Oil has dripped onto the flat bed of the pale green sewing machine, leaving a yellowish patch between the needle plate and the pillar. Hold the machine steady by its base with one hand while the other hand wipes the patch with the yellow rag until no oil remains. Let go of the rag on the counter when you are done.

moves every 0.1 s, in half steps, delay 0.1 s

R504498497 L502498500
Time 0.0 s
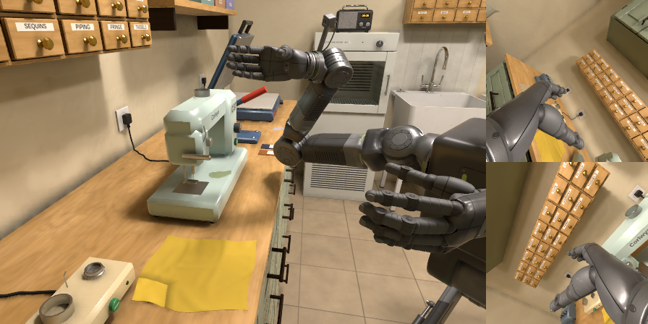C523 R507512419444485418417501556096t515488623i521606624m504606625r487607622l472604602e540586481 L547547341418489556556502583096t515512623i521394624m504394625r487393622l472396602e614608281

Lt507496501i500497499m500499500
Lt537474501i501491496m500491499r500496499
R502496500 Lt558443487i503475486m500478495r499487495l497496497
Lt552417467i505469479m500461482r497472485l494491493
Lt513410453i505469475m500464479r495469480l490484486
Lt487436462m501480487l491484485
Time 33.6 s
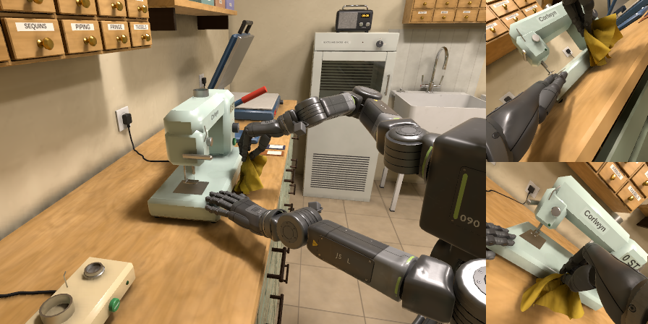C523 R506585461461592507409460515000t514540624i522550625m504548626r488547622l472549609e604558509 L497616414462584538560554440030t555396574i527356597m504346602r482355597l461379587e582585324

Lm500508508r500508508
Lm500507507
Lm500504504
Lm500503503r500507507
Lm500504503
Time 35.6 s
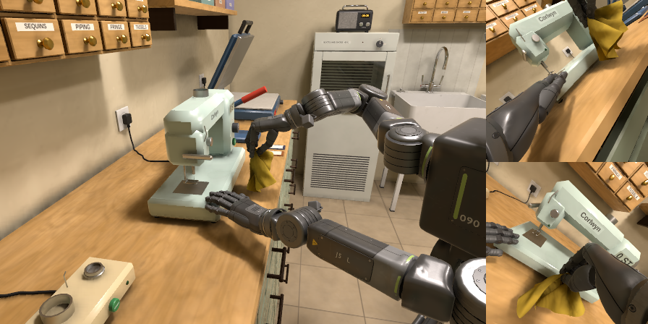C523 R508584461463593506409462515000t514540624i522550625m504548626r488547622l472549609e605557509 L497616414462584538560554440030t555396574i526357597m504347602r482356597l460378587e582584324

hold
Lr500508509
Li499515514
Lr500507508
L504520489
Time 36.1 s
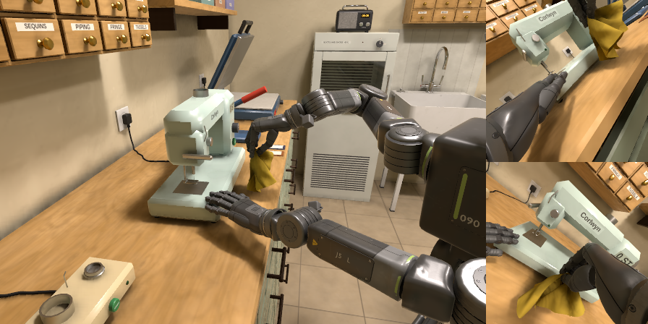C523 R508584461463593506409462515000t514540624i522550625m504548626r488547622l472549609e605557509 L497616414462584538560554441030t555396574i527357597m504347602r482355598l460378587e582585324

L507508484
L515486472r500506507
L524456458r500507507e501458455
R500496488502498500500 L537436441494496493500i499512510m500501501r500507507
R497496476502496498500 L552428432497490495500i499500500m500497497r500500499
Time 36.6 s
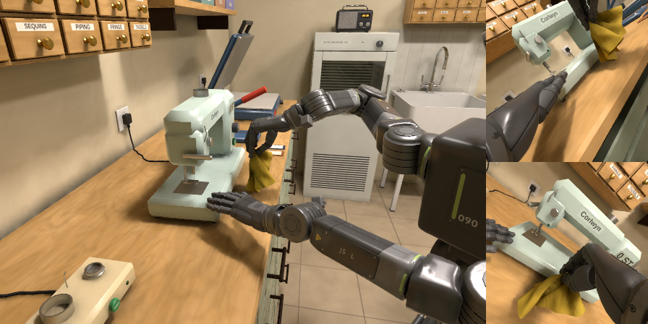C523 R508584461463593506409462515000t514540624i522550625m504548626r488547622l472549609e604557509 L500611409464587535562550439021t555396574i526370609m505351606r482362605l460378587e583578315

R493498455499492496500 L563436426497484495500i501489491m499496496r500495495
R487500427499488494500 L568446421497480495500i501488489e532458416
R482502404500486492500 L567452419497480495500i501490490r500494494e537452419
R482502389500484490500 L567454417499480494500m500500499e540460425
R480504382500482488500 L569456417499480494500m500499499r500498497e543470428
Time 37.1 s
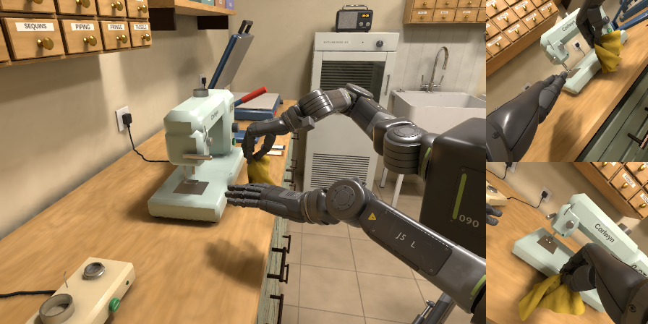C523 R506584447466594503406466508000t514540624i522550625m504548626r488547622l472549609e590557509 L514597392463589528571547447028t555396574i527359600m504346602r482357600l460378587e590571297

R478502382500480488500 L569454419497480495500m500500499r500498497
R478502382500480490500 L569452419497480495500r500499498
R478502382500482490500 L569452419497480495500r500500499
R472508383500482492500 L571452418497480495500r500501501e556478442
R459516390500484498500 L571454418497480495500l500499498e559472447
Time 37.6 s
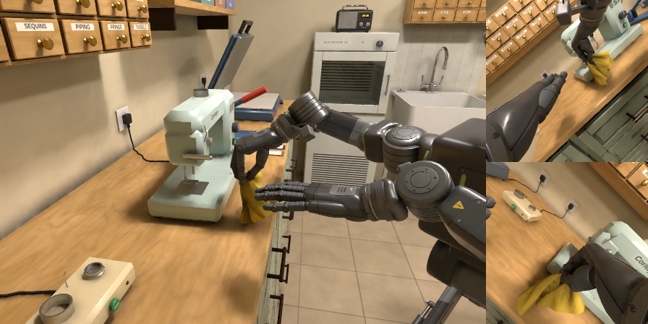C523 R499585415477597498403477491000t514540624i522550625m504549626r488547622l472549609e546570490 L532585369462590519582543461029t555396574i527357597m504347602r482355597l460378586e605563277

R442528406499490506500 L571454418499480494500
R429540423499496515500 L570452421497480495500
R422550436498500519500e466534452 L568454423497480495500
R419554445496500521500 L566454425497482495500
R430552455498500519500 L555462438499484496500
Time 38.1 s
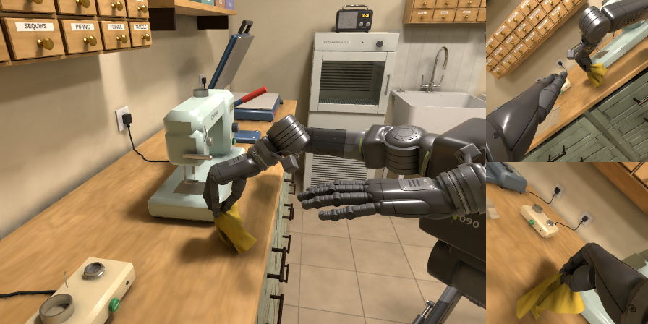C523 R482595394470595496406469486000t514540624i522550625m504549626r488547622l472549609e533579473 L549573348462592511589539476029t555396574i527357597m504347602r482355597l461379588e622556265

R443552463498500513500 L542472455499490496500
R460546471 L525484474500494498500
R474536483
R488522490 L504498497
hold
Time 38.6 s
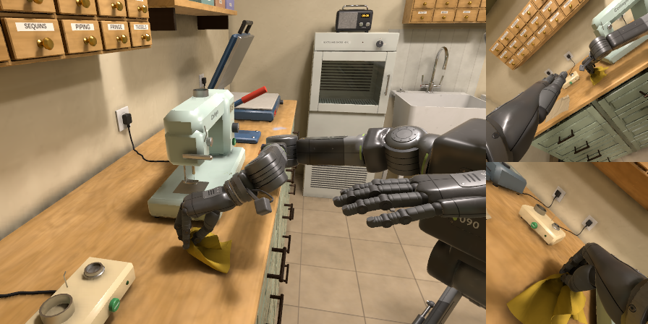C523 R470606386463593495408463486000t514540624i522550625m504549626r488547622l472549609e530585467 L556569340463593508591538482029t555396574i527357597m504347602r482355597l461379588e629554262

hold
hold
hold
hold
R504496501
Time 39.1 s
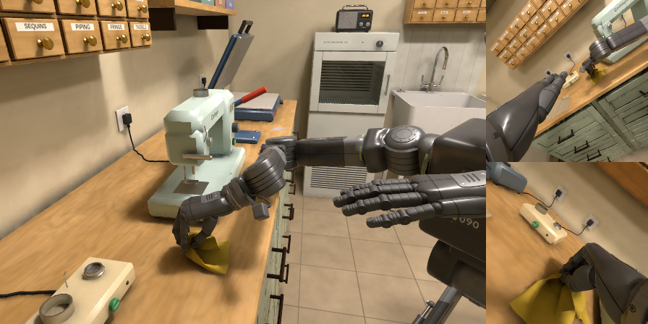C523 R470607386463593495408463486000t514540624i522550625m504549626r488547622l472549609e530586467 L556569340463593508591538482029t555396574i527357597m504347602r482355597l461379588e629554262

R507496503
Le504490501
hold
hold
hold
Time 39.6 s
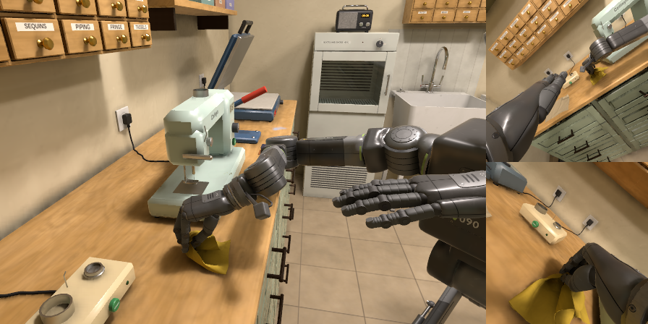C523 R471607386463593495408463486000t514540624i522550625m504549626r488547622l472549609e530585468 L556569340463593508591537482029t555396574i527357597m504347602r482355597l461379588e629553262

R502496498t507538479
Rt504524488i498489494m500498497r499509501l497508502
R502494500t502493500i500514501m500515501r498524502l497520503
R504494499t501472501i500532501m500532501r500531500l500533500
R504492499t502466501i499534499m501530500r500529499l502527499
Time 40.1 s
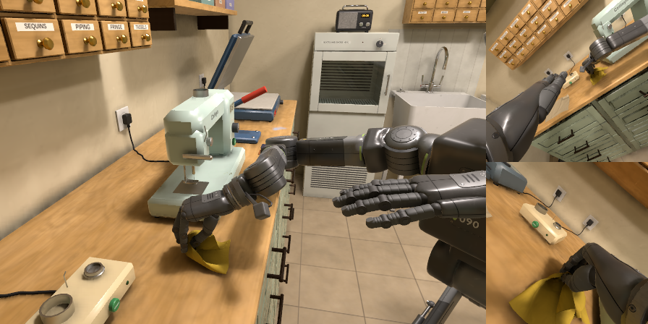C523 R470606386463593495408463486000t513541623i522552626m503552625r487556623l470557611e530585468 L556569340463593508591538482029t555396574i527357597m504347602r482355597l461379588e629553262

Ri499524499m501519499r501517498
R502494500t500489499m500510498r501508499l502508498
R502492500i500501500
R502480500m500503500
R504466499
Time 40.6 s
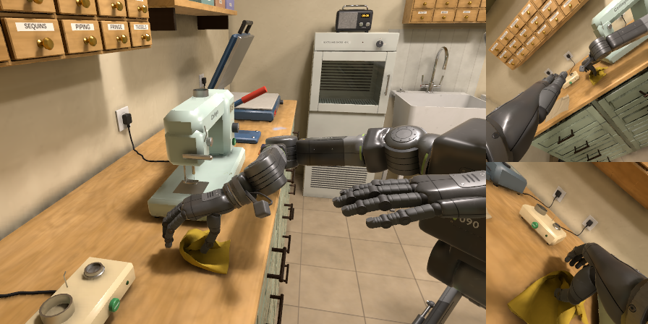C523 R471605386463593495408463486061t515509624i521585625m504584625r488584622l473586610e530585468 L556569340463593508591538482029t555396574i527357597m504347602r482355597l461379588e630553262

R505442497
R509418494
R519400484
R531398473e475466456
R540400465
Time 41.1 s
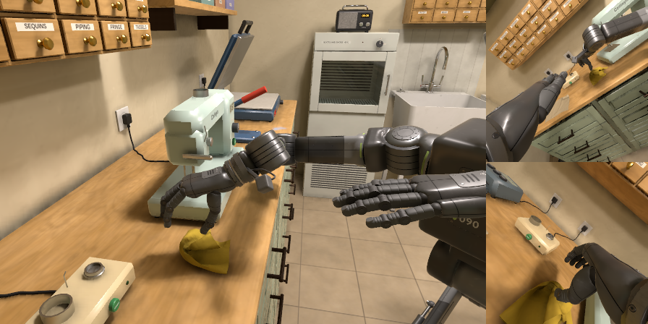C523 R473588384463593494408463486061t515509624i521584625m504584625r488584622l473587609e526580461 L556569340463593508591538482029t555396574i527357597m504347602r482355597l461379588e630553262

R543400463
R541408463
R538416466
R529436474
R521458483
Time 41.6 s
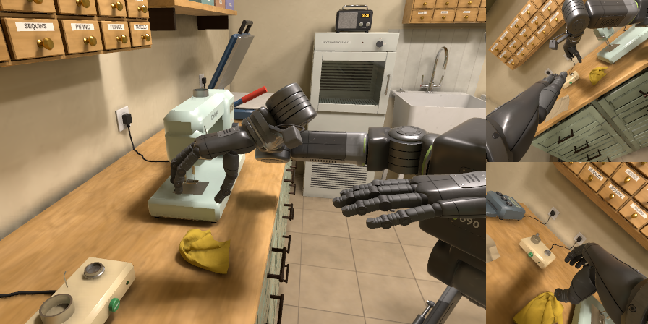C523 R481567376463593495408463486061t515509624i521584625m504584625r488584622l473587609e521572449 L556569340463593508591537482029t555396574i527357597m504347602r482355597l461379588e630553262

R511480494
R506490499
hold
hold
R499510504500500498500t500498500i500503500m500502500r500503500l500502500
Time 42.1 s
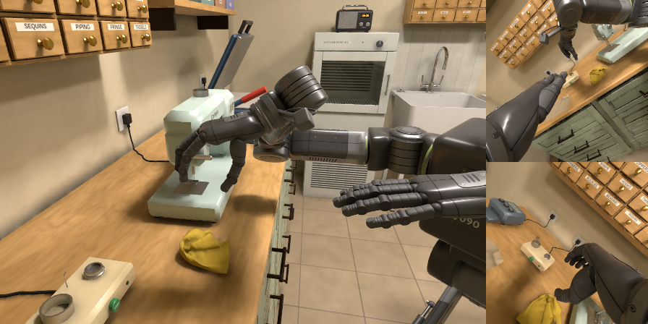C523 R484561374463593495408463486061t515509624i521584625m504584625r488584622l473587609e520569445 L556569340463593508591538482029t555396574i527357597m504347602r482355597l461379588e630552262

R496526509501500494500t500495500i500505500m500505500r500505500l500503500
R490550520502500487500r500505500e508518531
R486572529502500481500l500503499e513524542
R483590536503500477500
R479600539503500475500
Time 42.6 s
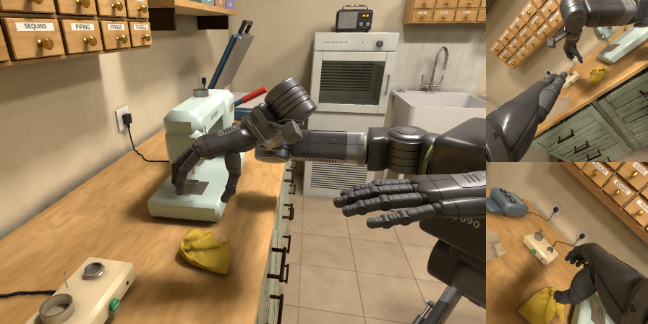C523 R482574378473596496405473486070t515504624i521589625m504589625r488590622l473590609e522575453 L556569340463593508591538482029t555396574i527357597m504347602r482355597l461379588e630552262

R479602539503498475500
R479600537503498475500
R486586529504500479500
R490572520503500485500
R498560509
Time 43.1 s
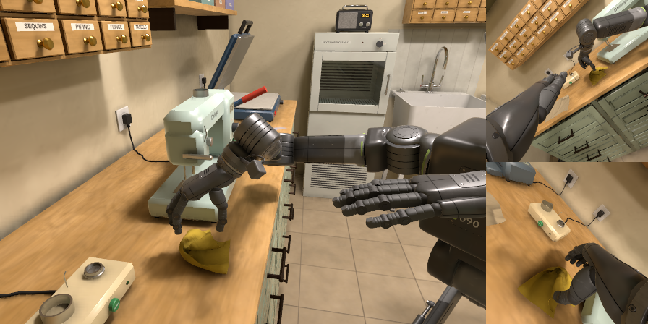C523 R477597387492600499402492484070t515504624i521589625m504589625r488590622l473590609e526581461 L556569340463593508591538482029t555396574i527357597m504347602r482355597l461379588e630552262

R501554504e509510516
R502544502
R502532500
R502516500
hold
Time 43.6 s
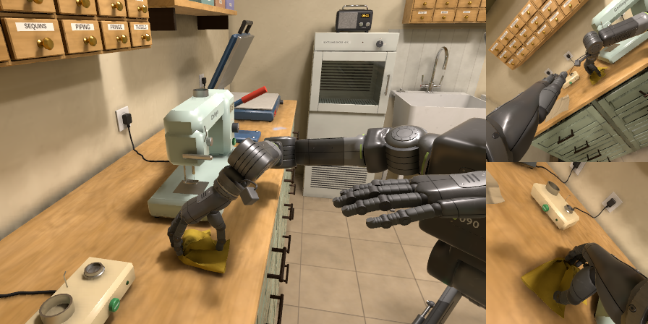C523 R477610388495600499401495484070t515504624i521589625m504589625r488590622l473590609e528584465 L556569340463593508591538482029t555396574i527357597m504347602r482355597l461379588e630553262

hold
Rt500505501i500497500m500497500r500498500l500498500
Rt500507500i500495500m500495500r500495500l500496500
Rl499497500
Ri500495500m500495500r500495500l499500499
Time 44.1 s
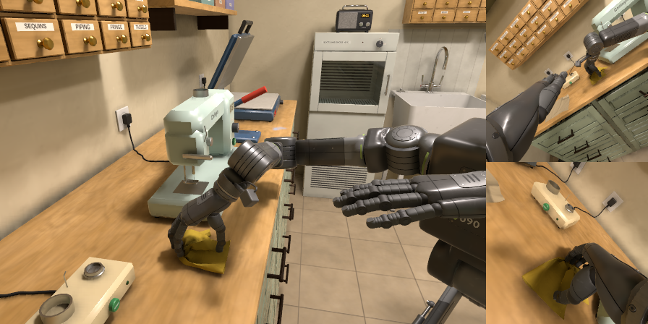C523 R477610388495600499401495484067t515505624i521587625m504587625r488588622l474586610e529585465 L556569340463593508591538482029t555396574i527357597m504347602r482355597l461379588e630553262

Rt500506500i500495500m500495500r500495500l499503498
Rt500506500i500495500m500495500r500495500l499503498
Ri500495500m500495500r500495500l499508498
Rt500506500i500495500m500495500r500495500
Rt500506500i500495500m500495500r500495500
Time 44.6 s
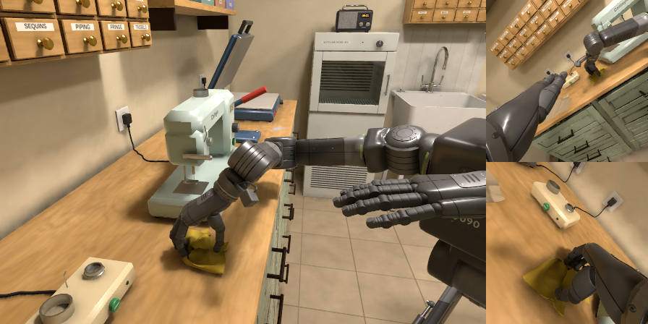C523 R477610388495600499401495484054t515511624i521579625m504580625r488580622l473586610e529585465 L556569340463593508591538482029t555396574i527357597m504347602r482355597l461379588e630553262

Ri500495500m500495500r500495500
Rt500505500i500495500m500495500r500495500
Rt501505500i500495500m500495500r500495500
Ri500495500m500495500r500495500
Rt501505500i500495500m500495500r500495500
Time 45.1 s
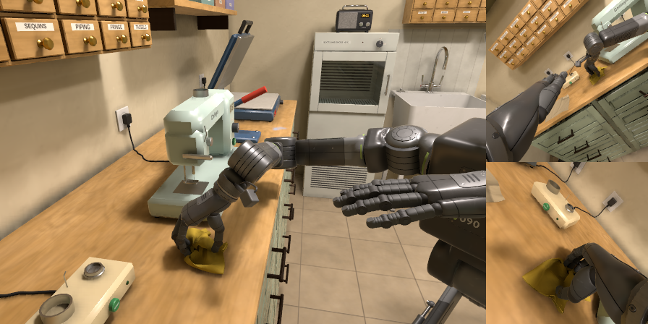C523 R477610388495600499401495484043t514515624i521573625m504573625r488573622l472590609e529585465 L556569340463593508591538482029t555396574i527357597m504347602r482355597l461379588e630553262

Ri500495500m500495500r500494500
Rt500504500i500494500m500495500r500494500
Rt500505500i500494500m500495500r500494500
Ri500494500m500495500r500494500
Rt500505500i500494500m500495500r500494500
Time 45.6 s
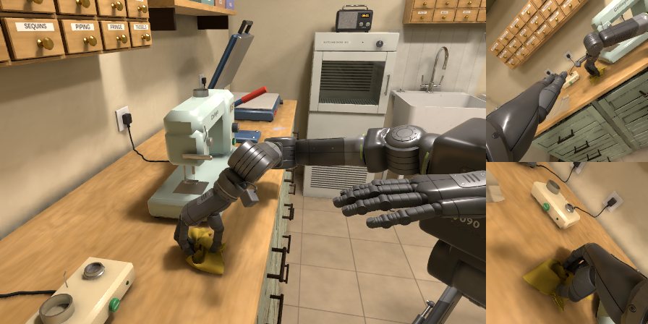C523 R477610388495600499401495484032t515518624i521564626m504565625r488564622l472590609e529585465 L556569340463593508591538482029t555396574i527357597m504347602r482355597l461379588e630553262

Rt500505500i500494500m500495500r500494500
Rt500505500i500493500m499495500r500494500
Rt500506500i500493500m499495500r500494499
Rt500506500i500493499m500495500r500494499
Rt501506500i500492499m500494500r500494500
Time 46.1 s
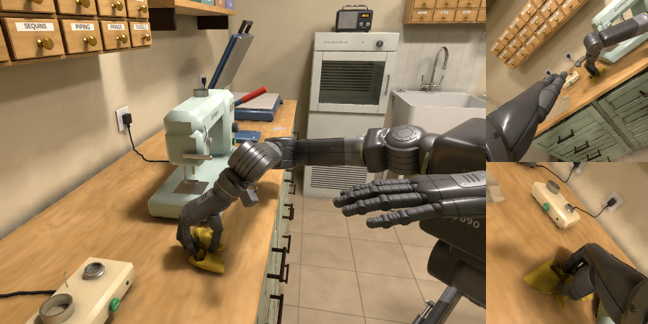C523 R477610388495600499401495484021t514522625i521557626m504559626r488556622l472590609e529585465 L556569340463593508591538482029t555396574i527357597m504347602r482355597l461379588e630553262

Rt501506500i500492499m500494500
Rt501507500m500494500r500495500
R504502499t500507499i500495498m500494499r500496499
Rt500508499m500494499
Rt501511498i500496499m500498499
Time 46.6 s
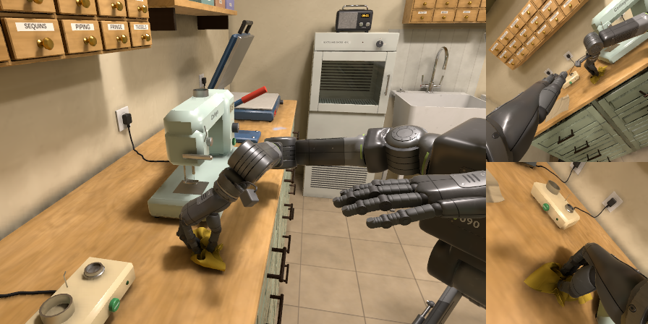C523 R476610388495600499401495484009t515526625i521550625m504550626r488549622l472590609e529585465 L556569340463593508591538482029t555396574i527357597m504347602r482355597l461379588e630553262

Rt503526491i499488495m501495497l500499500
Rt505540482i498480490m501491494l500498501
Rt506540480i497478489m501489494
R504500499i496479489l500498501
R504490501t506539480i497478488
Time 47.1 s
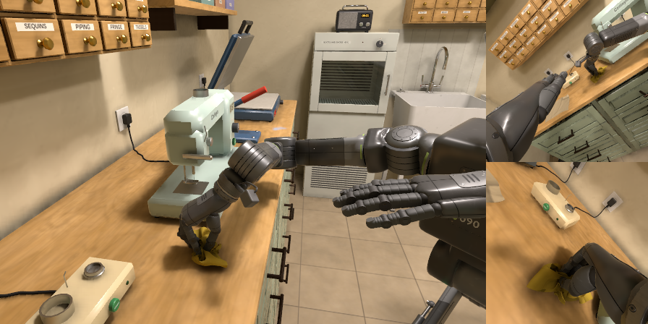C523 R477610388495600499401495484000t514533624i521548625m504548625r488547621l472589609e529585465 L556569340463593508591538482029t555396574i527357597m504347602r482355597l461379588e630553262

R509476504i497478488m501487494l501499500
R514452507t506540479m500486493l501501500
R520432510
R529424514500504502500t506541479
R541428522499510506500 L502498500
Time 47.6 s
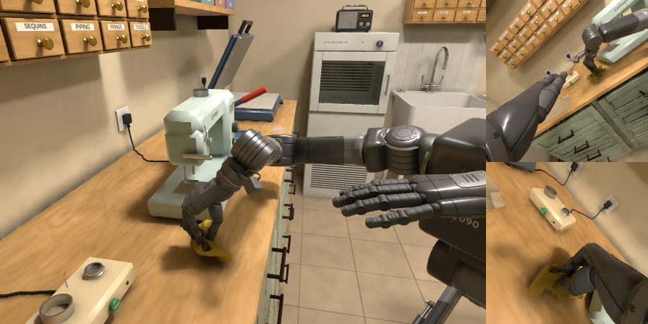C523 R479603389495600499401495484000t514533624i521548625m504549626r488547621l473588610e528582465 L556569340463593508591537482029t555396574i527357597m504347602r482355597l461379588e630553262

R558428533500520512500l500499500 L495502507500502500500
R570430543501528516500 L483510518500506502500
R574434552500534518500e508464519 L464522534501512504500
R569442559500532518500l500499500e517446531 L446532548501518504500
R560454574501526514500e532448555 L435540560503522505500
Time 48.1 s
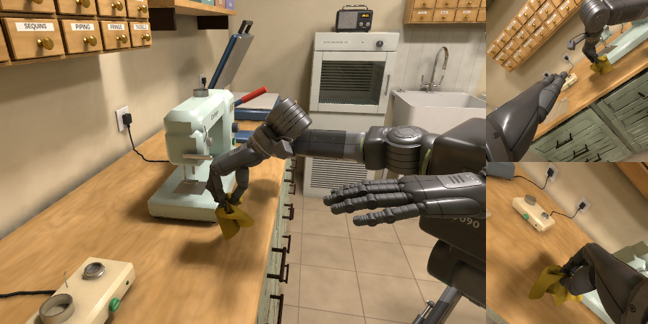C523 R492585398484599501401484502000t514534624i522548625m504550626r488547621l473587610e529576469 L552571344463592510590539478029t555396574i527357597m504347602r482355597l461379588e625554263

R550466588502518510500l500499500e550462574 L428544566504524507500
R539482602501514506500l500499500e574474591 L425546570504524507500
R530492608501510506500e594486599 L423544571502524508500
R524500609501506506500l500499500e614490601 L425546570504524507500
R520502608501504506500e636486597 L426546570504526507500
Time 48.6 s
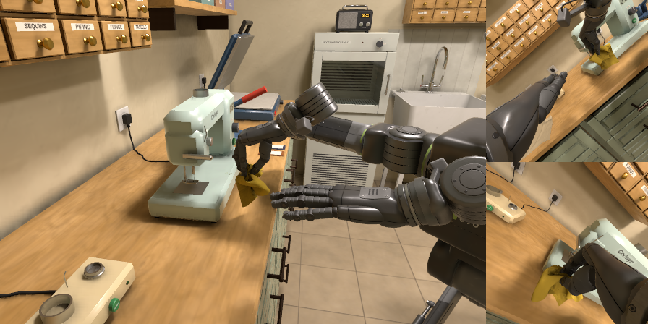C523 R503579424474596505405474518000t514534624i522548625m504550627r488547621l473585610e550567493 L531583362462590520581543460029t555396574i527357597m504347602r482355597l461379588e606566276

R516504607502500508500e657484589 L431544571504526509500
R516508607504494509500l500499500e677488576 L432546575504526509500
R514510601502492510500e672498553 L437548580503522505500
R512510589502494508500e648506533 L442548585502516502500
R507508566501496506500 L449548590502514502500
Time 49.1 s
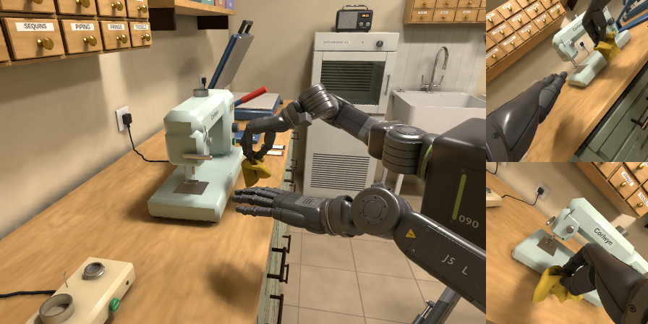C523 R506581451467594506407467515000t514534624i522548625m504550627r488547621l473584610e589565509 L514596382463588530568548445029t555396574i527357597m504347602r482355597l461379588e592573292

R504504542501496504500 L453546591500514502500
R502500518 L458542586500512502500
R501498504500500502500 L461534579500510502500
L464528573
L466522566
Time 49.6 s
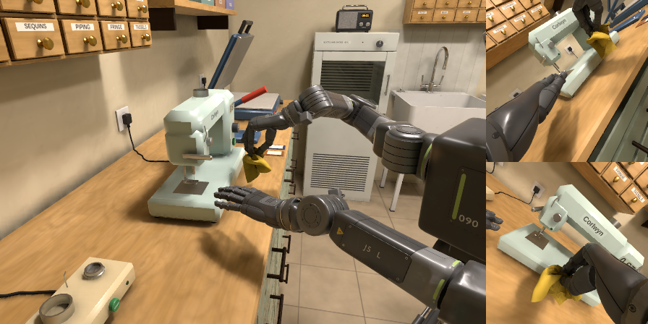C523 R507582459465593505408464513000t514534624i522548625m504550627r488547621l473584610e598566510 L503606404466588534562548438029t555396574i527357597m504347602r482355597l461379588e583577314

L475514550502500500500
L484506534
L493502516e495496527
hold
hold
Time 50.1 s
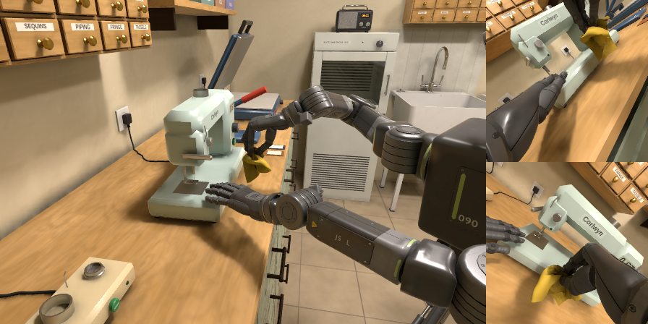C523 R507582459464593505408464513000t514534624i522548625m504550627r488547621l473584610e598566510 L498610414467588534562548438029t555396574i527357597m504347602r482355597l461379588e581578324

hold
hold
L500498498
R500498498
R499498496
